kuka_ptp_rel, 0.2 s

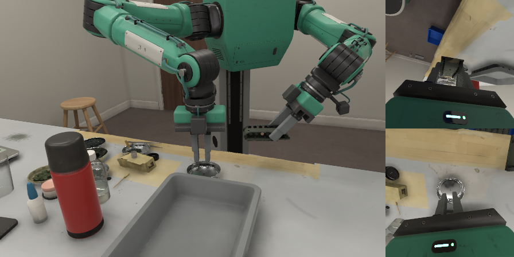R joints 106 62 -121 93 97 -72 55, 592 -454 800, -1 0 -100, 47 88 0, 15. L joints 75 -12 -75 46 103 -75 -66, 611 -267 834, -31 -57 -76, 88 -47 -1, 45. Torso joints 519. Camera 1147 -675 1122, -87 32 -38, 36 93 -6

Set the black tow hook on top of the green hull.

R: PTP_REL {A1 -0.60, A2 -0.16, A3 -0.04, A4 -0.24, A5 -0.16, A6 0.55, A7 -0.02}
L: PTP_REL {A1 0.00, A2 -0.03, A3 0.01, A4 -0.06, A5 0.00, A6 -0.01, A7 -0.03}
L: GRIP(38.9)
